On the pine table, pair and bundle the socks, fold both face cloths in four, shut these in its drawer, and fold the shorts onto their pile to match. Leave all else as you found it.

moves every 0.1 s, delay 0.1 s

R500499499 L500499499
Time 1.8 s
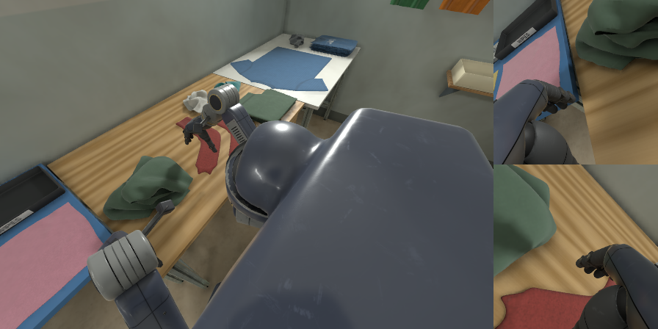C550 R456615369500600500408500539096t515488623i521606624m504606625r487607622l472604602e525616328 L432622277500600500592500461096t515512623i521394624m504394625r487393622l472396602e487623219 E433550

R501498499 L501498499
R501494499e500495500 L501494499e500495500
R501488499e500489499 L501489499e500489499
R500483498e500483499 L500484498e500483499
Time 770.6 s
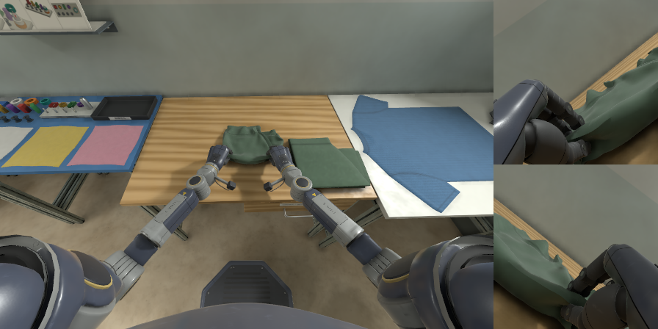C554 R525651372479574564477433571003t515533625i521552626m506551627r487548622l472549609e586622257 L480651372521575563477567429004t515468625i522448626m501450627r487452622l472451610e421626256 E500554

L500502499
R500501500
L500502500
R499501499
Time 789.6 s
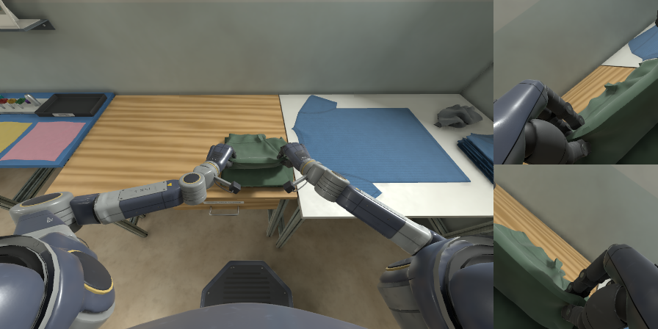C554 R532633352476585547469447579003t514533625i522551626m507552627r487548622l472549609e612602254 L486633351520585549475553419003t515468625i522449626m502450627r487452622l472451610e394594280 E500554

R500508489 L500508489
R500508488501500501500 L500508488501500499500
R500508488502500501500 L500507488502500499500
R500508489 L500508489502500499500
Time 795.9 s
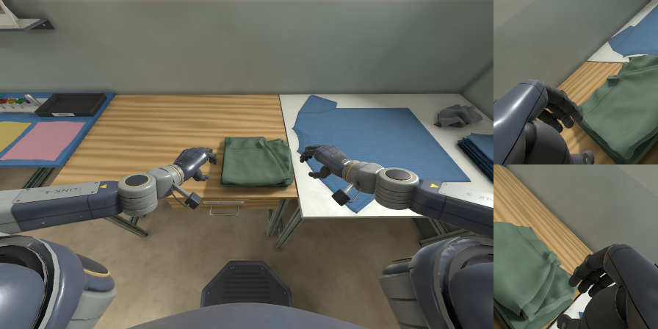C554 R550616332476591533457459581036t515521624i521572625m504572625r488573622l473575609e627547248 L470617330522591535463541416037t515479624i521428625m504427625r487427621l473425609e376558268 E500554

hold
hold
R500500499 L499500499
R501501499 L499501500
hold
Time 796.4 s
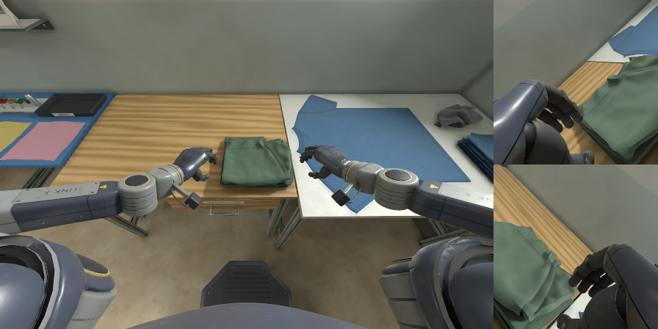C554 R550617332476591533457459581036t515521624i521572625m504572625r488573622l473575609e627547248 L470617330522591535463541416037t515479624i521428625m504427625r487427621l473425609e376558267 E500554

hold
L500499499
hold
E508495
E528483
E549471
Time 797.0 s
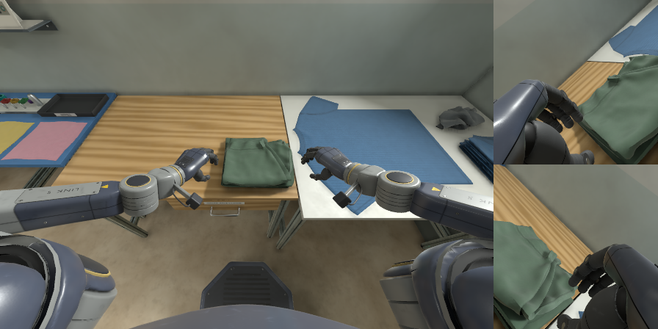C554 R552617331477591534459459582036t515521624i521572625m504572625r488573622l473575609e627548245 L471617331522591534462541417037t515479624i521428625m504427625r487427621l473425609e377558270 E501554

E557466
E544474
hold
hold
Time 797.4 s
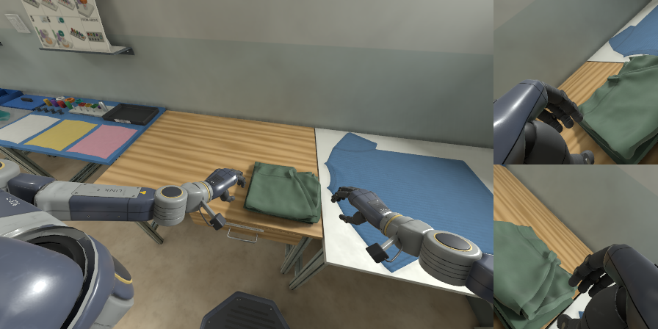C546 R572619316485591538477459588036t515521624i521572625m504572625r488573622l473575609e627550216 L493619333529591529445541427037t515479624i521428625m504427625r487427621l473425609e388561293 E513547

hold
hold
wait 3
Re501504497
hold
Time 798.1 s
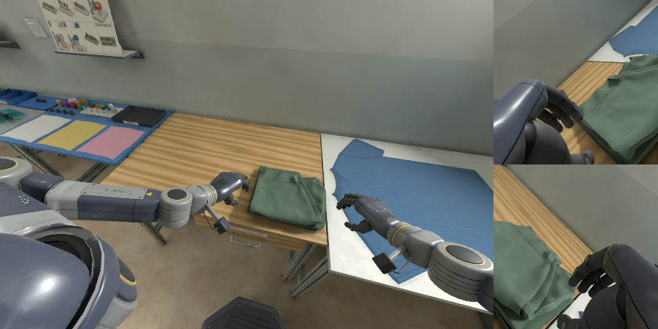C546 R573620314485591538479459589036t515521624i521572625m504572625r488573622l473575609e627550214 L495619333530591528443541428037t515479624i521428625m504427625r487427621l473425609e389561295 E514546

Re500508496
Rt500498500i500502500m500503500r500502500l500502500e500510495 Lt500502500i500498500m500499500r500498500l500498500
R499498499t500489500i500511500m500511500r500510500l500509500 L499499499t500510500i500490500m500490500r500490500l500491500
R501497500t500481500i500519500m500518500r500518500l500517499 L498498500t500518500i500482500m500483500r500485501l500485500
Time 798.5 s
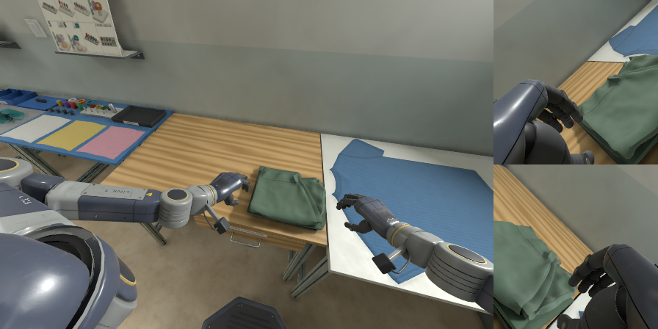C546 R573620314485591538479459589038t515520624i521574625m504574625r488574622l473576609e627554211 L495620333530591528443541428039t515480624i521426625m504426625r487426621l473424609e389561295 E514546

R502496501t500476500i500524500m500521501r500521500l500521496 L497496502t500524500i500476500m500480501r500483501l500481497
R503494501t500479499i500520499m500524500r500521500l500518493 L497494503t501521499i500479499m500477499r500475500l500483494
R503493501t500484499i500512499l499512494 L496493503t500516498m500483499r500481499l500489495
R503493501i500506499r500508500l499507496 L496493503i500494499l500493496
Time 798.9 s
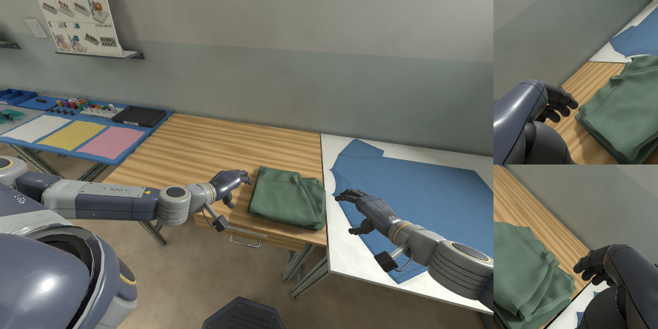C546 R574619315485591538479459589086t515496624i521599626m504597626r488597622l473597606e627552212 L494619334530591528443541428086t515504625i521402626m504404626r487405623l473404607e389559294 E514546

R504493501i500504499r500505500 L496492504i500496499m500496500l499494497
R504493502 L496492504l499495497
R504493502 L495493504
R504492501 L495493504
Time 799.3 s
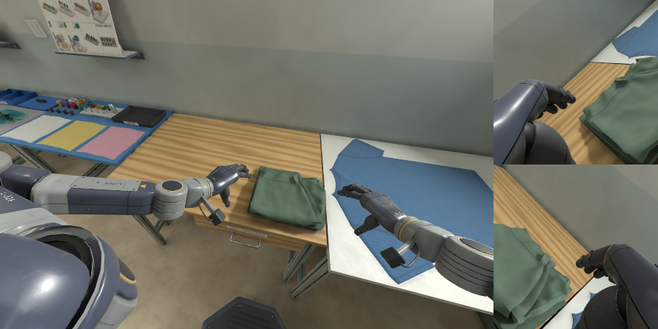C546 R576616316485591538479459589096t515488623i521606624m504606625r488607622l472601604e627548212 L492615336530591528443541428096t515512623i521394624m504394625r487393622l472398604e388554293 E514546

R504492501 L495493504
R503493501 L496493503
R503493502 L496493504
R504493502 L496493504
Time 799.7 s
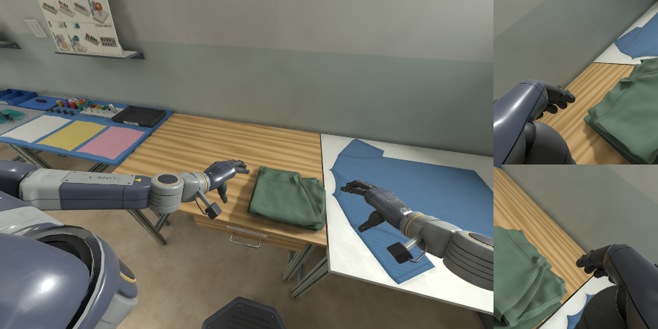C546 R578612317485591538479459589096t515488623i521606624m504606625r488607622l473601604e626542213 L490612338530591528443541428096t515512623i521394624m504393625r487393622l473399604e388548291 E514546

R503494501 L497494503
R501496500 L498496501
R501498499
L499499499
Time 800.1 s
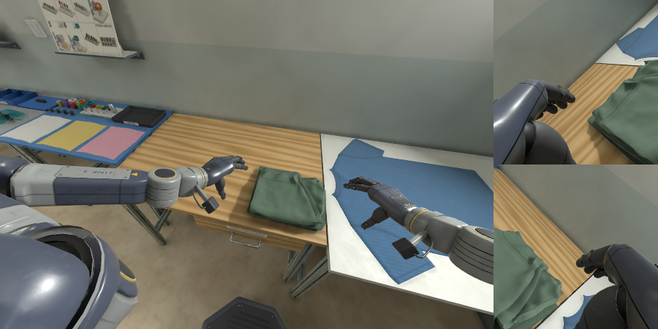C546 R579610318485591538479459589096t515488623i521606624m504606625r488607622l473601604e625540213 L489610339530591528443541428096t515512623i521394624m504393625r487393622l473399604e388545290 E514546

hold
hold
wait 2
B493500500
B479500500
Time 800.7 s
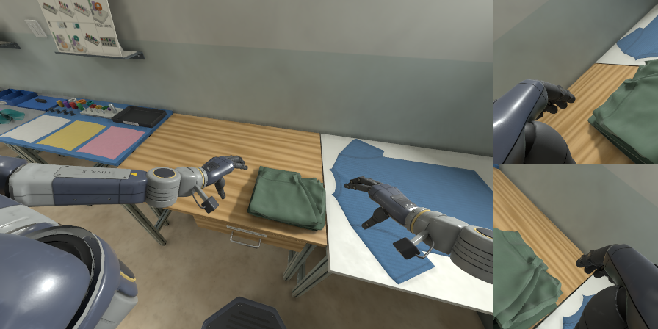C546 R580610318485591538479459589096t515488623i521606624m504606625r488607622l473601604e625540213 L489610339530591528443541428096t515512623i521394624m504393625r487393622l473399604e388545290 E514546

B464500500
B453500501
B447500501
B446499501
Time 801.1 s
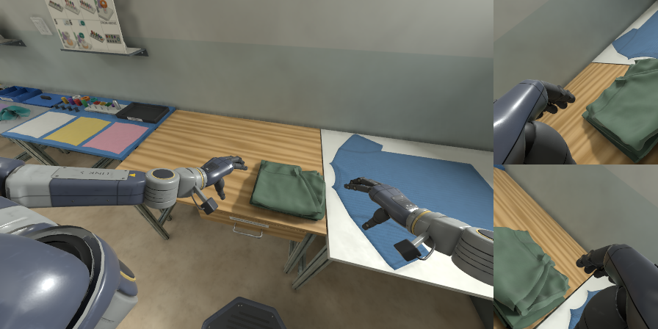C546 R579610316485591538479459589096t515488623i521606624m504606625r488607622l473601604e624540210 L489610338530591528443541428096t515512623i521394624m504393625r487393622l473399604e387545287 E514546

B449499501
B458500501
B471500500
B486500500
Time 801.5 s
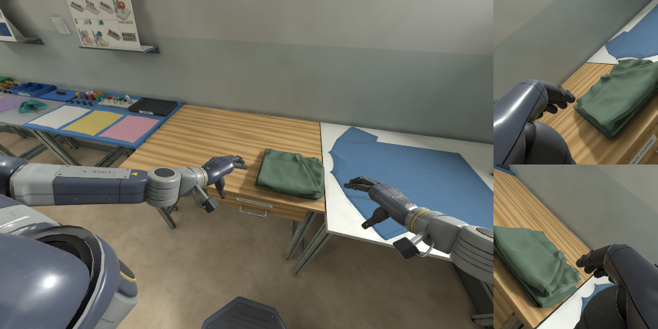C546 R580610318485591539479459589096t515488623i521606624m504606625r488607622l473601604e625540215 L489610340530591529443541428096t515512623i521394624m504393625r487393622l473399604e388545291 E514546

hold
hold
hold
hold
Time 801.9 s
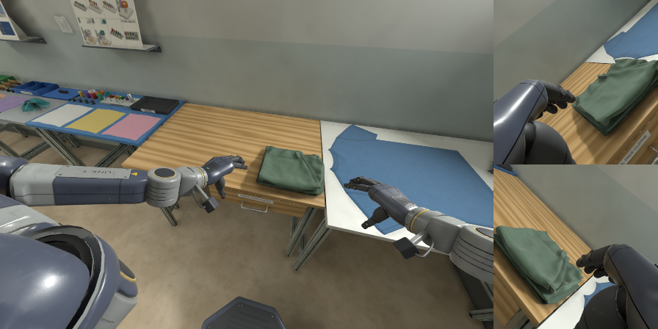C546 R580610318485591538479459589096t515488623i521606624m504606625r488607622l473601604e625540213 L489610339530591528443541428096t515512623i521394624m504393625r487393622l473398604e388545290 E514546

hold
R499498497
hold
hold
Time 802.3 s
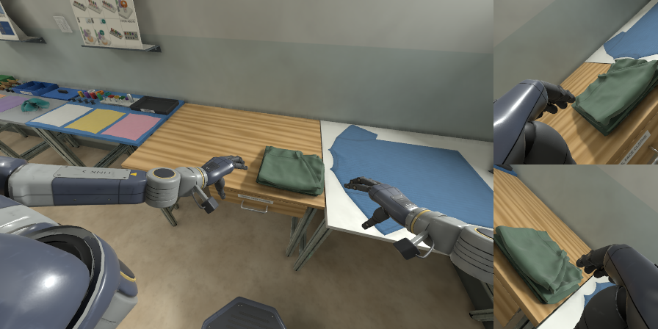C546 R580610318485591538479459589096t515488623i521606624m504606625r488607622l473601604e625540213 L489610339530591529443541428096t515512623i521394624m504393625r487393622l473398604e388545290 E514546

hold
E496499
E479496
E457491
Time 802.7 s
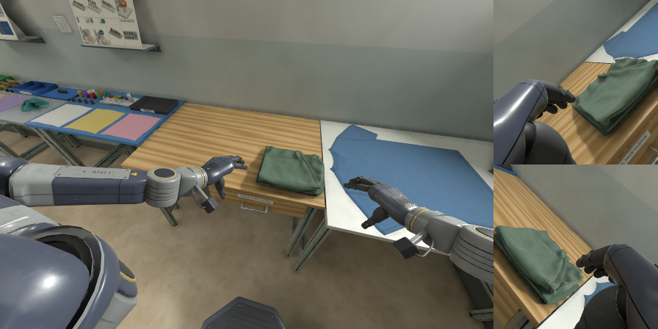C546 R579610318485591538479459589096t515488623i521606624m504606625r488607622l473601604e625540213 L489610339530591528444541428096t515512623i521394624m504393625r487393622l472398604e387545289 E514546

E443489
E450490
hold
hold
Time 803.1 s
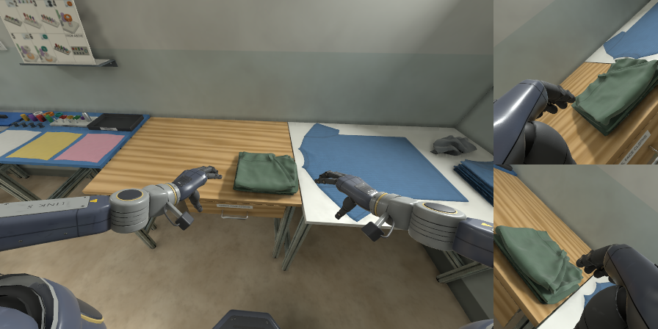C543 R560611332478591535461459583096t515488623i521606624m504606625r488607622l473601604e626541238 L467611334523591534459541418096t515512623i521394624m504393625r487393622l472398603e378546265 E503544

hold
hold
hold
hold
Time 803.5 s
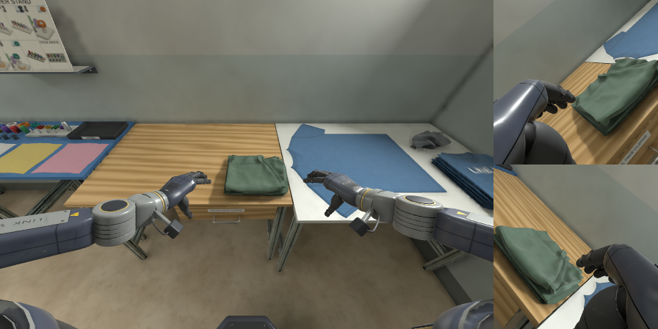C543 R555611334476591533458459581096t515488623i521606624m504606625r488607622l473601604e625541244 L462611332522591535463541417096t515512623i521394624m504393625r487393622l472398603e376546259 E500543

hold
hold
hold
hold
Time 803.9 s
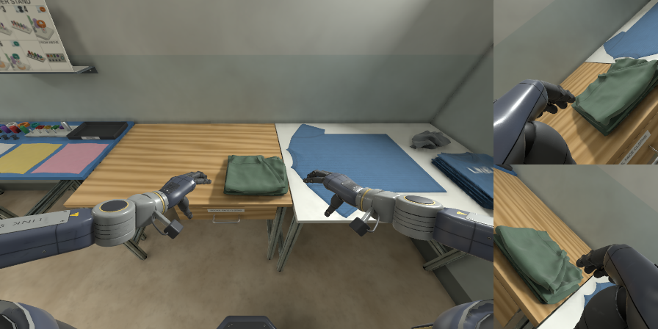C543 R555611334476591533458459581096t515488623i521606624m504606625r488607622l473601604e625541244 L462611332522591535463541417096t515512623i521394624m504393625r487393622l472397603e376546259 E500543

hold
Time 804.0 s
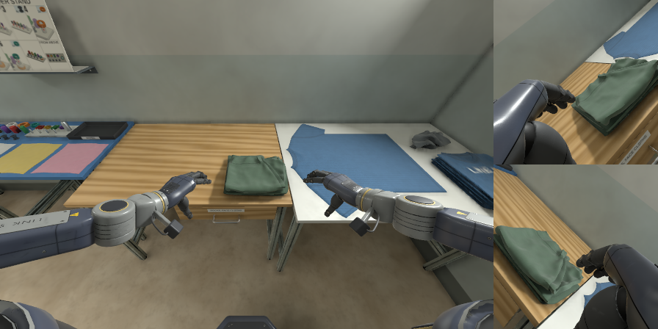C543 R555611334476591533458459581096t515488623i521606624m504606625r488607622l473601604e625541244 L462611332522591535463541417096t515512623i521394624m504393625r487393622l472397603e376546259 E500543

hold
hold
hold
hold
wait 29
done
